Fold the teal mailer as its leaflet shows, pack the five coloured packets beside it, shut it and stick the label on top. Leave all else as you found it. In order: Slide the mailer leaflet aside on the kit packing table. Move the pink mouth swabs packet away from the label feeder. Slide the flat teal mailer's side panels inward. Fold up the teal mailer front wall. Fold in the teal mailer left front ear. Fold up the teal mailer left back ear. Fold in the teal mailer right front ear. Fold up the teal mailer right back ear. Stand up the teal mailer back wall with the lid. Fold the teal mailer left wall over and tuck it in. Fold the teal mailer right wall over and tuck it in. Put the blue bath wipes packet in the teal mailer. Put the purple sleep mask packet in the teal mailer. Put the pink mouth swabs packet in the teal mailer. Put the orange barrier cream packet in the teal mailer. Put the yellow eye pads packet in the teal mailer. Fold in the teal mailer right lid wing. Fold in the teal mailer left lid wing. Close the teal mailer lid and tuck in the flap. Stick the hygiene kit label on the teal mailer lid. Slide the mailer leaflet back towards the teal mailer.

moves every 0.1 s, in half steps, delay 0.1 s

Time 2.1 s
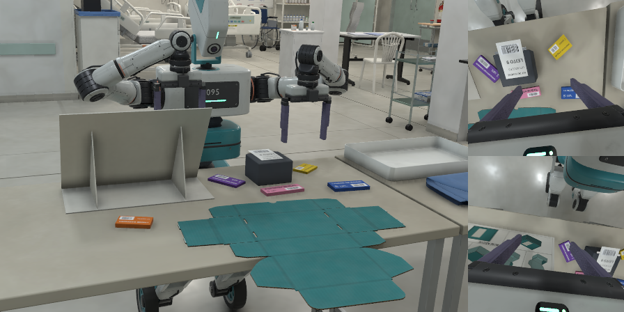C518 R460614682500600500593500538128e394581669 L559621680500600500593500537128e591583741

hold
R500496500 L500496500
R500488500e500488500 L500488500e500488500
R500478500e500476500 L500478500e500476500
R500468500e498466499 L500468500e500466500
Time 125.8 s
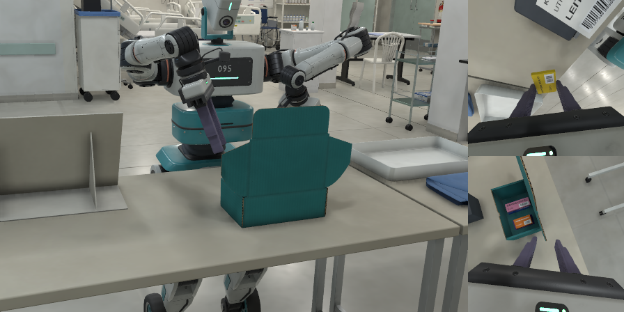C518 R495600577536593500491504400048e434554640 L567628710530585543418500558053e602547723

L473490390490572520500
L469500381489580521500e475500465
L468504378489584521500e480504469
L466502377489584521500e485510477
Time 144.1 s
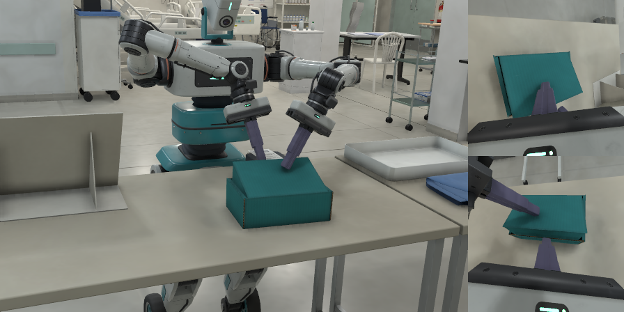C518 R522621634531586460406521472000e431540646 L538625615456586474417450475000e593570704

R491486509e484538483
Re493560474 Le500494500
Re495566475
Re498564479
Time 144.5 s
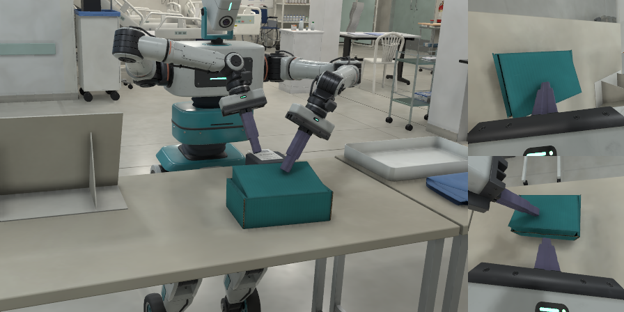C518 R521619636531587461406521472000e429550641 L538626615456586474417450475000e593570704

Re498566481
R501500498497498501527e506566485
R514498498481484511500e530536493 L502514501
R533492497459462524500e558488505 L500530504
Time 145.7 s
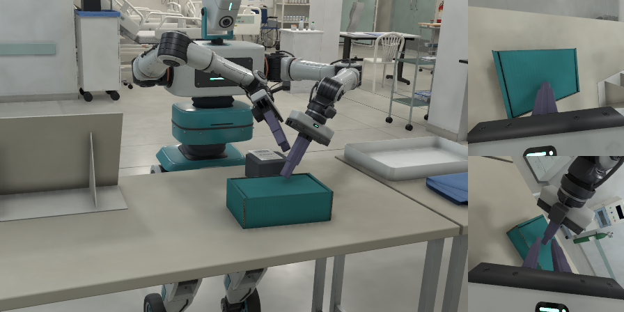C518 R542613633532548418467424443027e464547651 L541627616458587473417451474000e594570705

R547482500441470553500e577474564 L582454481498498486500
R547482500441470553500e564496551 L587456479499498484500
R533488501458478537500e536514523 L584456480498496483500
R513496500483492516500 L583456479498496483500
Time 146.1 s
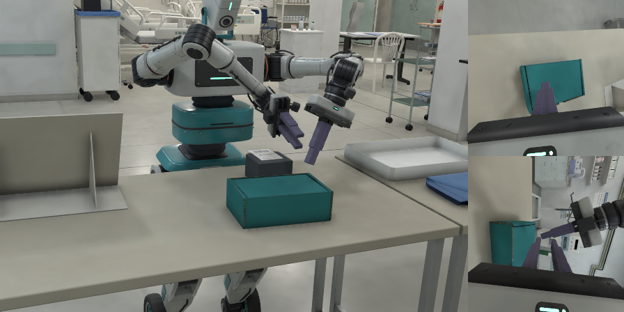C518 R551609633536525410508403476027e477546662 L559617612468590471412461473000e593563705

L559470485497498487500
L525488495
R499500502 L504500500501500498500
hold
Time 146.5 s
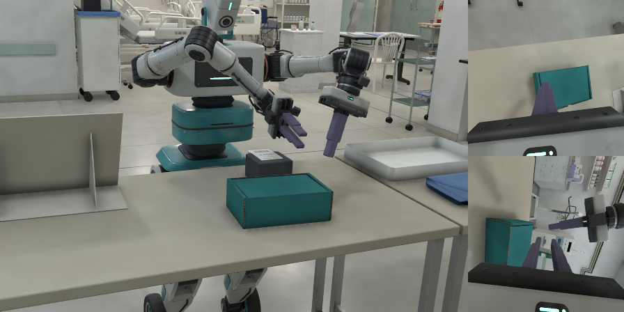C518 R552609633536524410510403478027e477546662 L567613610474592470410465473000e592561704

L498500499
hold
Re495512488
Re490526477
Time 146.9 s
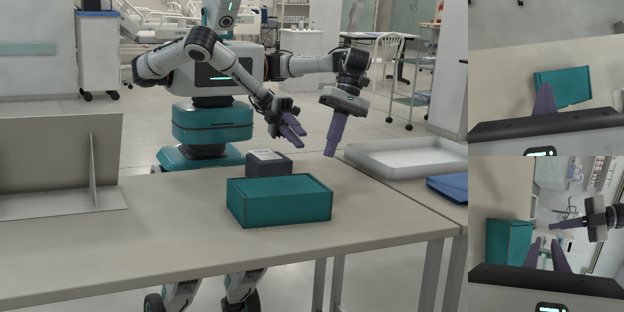C518 R552609633536525410510403477027e477547661 L567613610474592470410466473000e591561704

Re487534473
hold
hold
hold
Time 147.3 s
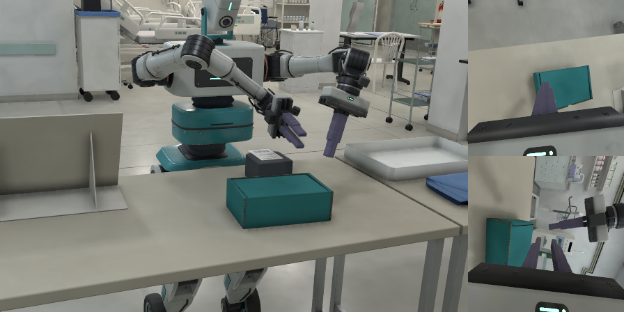C518 R552609633536525410509403477027e475552658 L567613610474592470410466473000e591561704

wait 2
B497500500
B489500500
B478500500
B467500500
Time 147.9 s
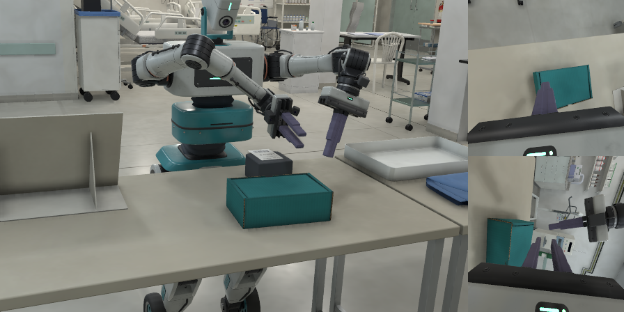C518 R551609635536525410509403477027e474551662 L566613612474592471410466473000e590561708

B457500500
B448500500
B441500500
B437500500
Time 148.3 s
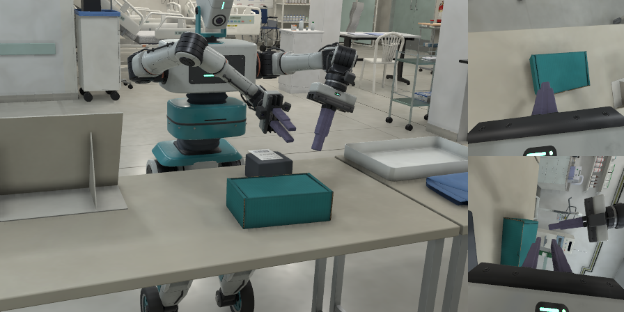C518 R543609654536525410509403477027e466551682 L558613631474592471410465473000e581561728

B435500501
B435500501
B437500500
B441500500
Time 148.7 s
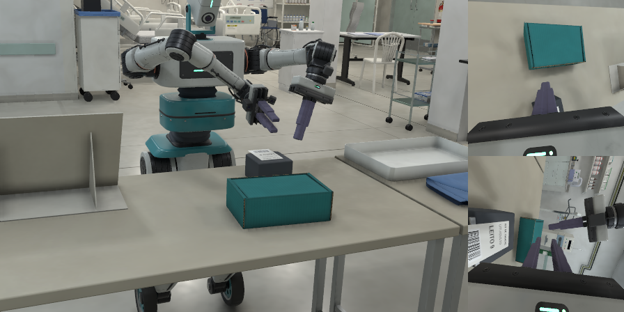C518 R532609681536524410509403478027e455551708 L547613658474592470410465473000e571561755

B448500500
R501502498 B455500500
B464500500
B475500500
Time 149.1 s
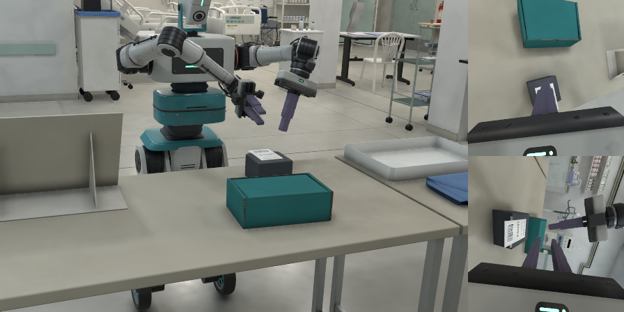C518 R524609701536524410509403478027e447552727 L539612678474592470410466473000e563561774

B487500500
hold
hold
hold
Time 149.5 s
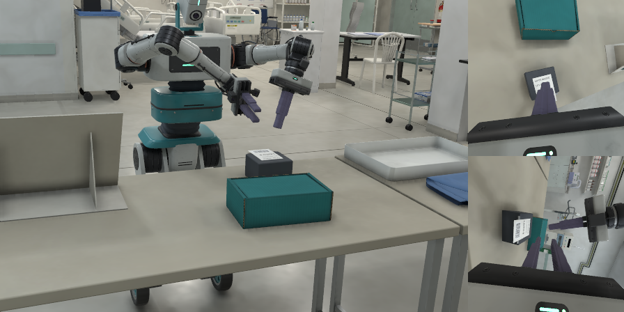C518 R522609706536524410509403478027e446552730 L537613682474592470410466473000e562561777

hold
hold
hold
R499538502
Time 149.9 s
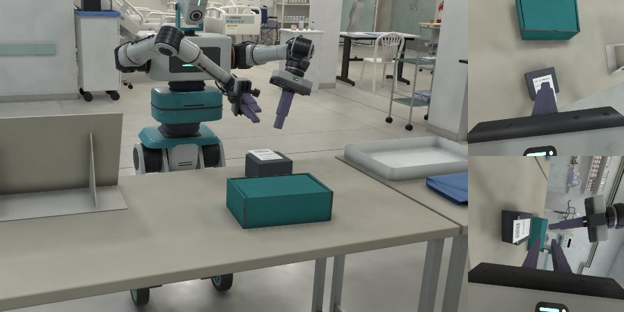C518 R522609706536524410509403477027e446552730 L537613682474592470410466473000e562561776

R499578506
R500592509
R499586506e514580494
R501576498e506574492
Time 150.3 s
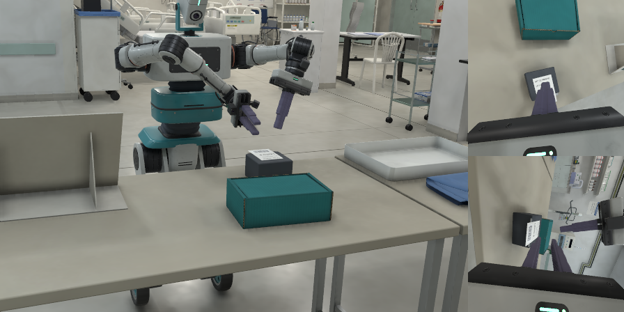C518 R522624707536524410509403478027e451565730 L537613682474592470410466473000e562561777

R505562487
R511536479
R511518470
R513506466
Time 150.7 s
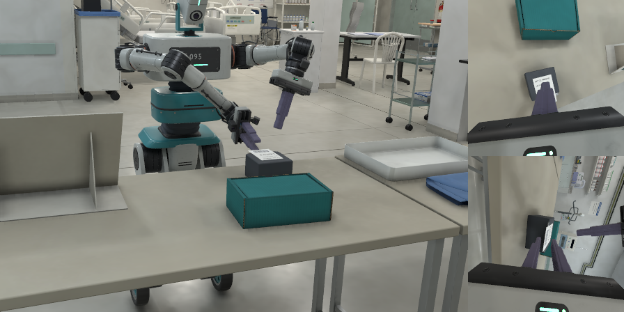C518 R524635704536524410509403478027e451572730 L537613682474592470410466473000e562561777

R512500468
R507498481
hold
R500500500
